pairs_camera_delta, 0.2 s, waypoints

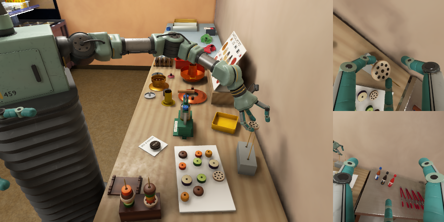R -298 58 377, 98 15 -12, -19 67 -72, 142, tips 0 -82 147, 71 41 147, -71 41 147. L 380 46 892, 56 79 25, 72 -32 -61, 66, tips 0 41 146, 35 -20 146, -36 -20 147. Base. Camera 764, -2 -82 -57

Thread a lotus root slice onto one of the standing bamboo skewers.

R: position x=+0 y=+0 z=+0 rotation rx=+0.0 ry=+0.1 rz=-0.1 | L: position x=+0 y=-11 z=-7 grip=+1 thumb thumb_x=+0 thumb_y=+0 thumb_z=+0 index index_x=+1 index_y=+1 index_z=+0 middle middle_x=+1 middle_y=+1 middle_z=-1 | base forward=+0 left=+0 turn_left=+0.0
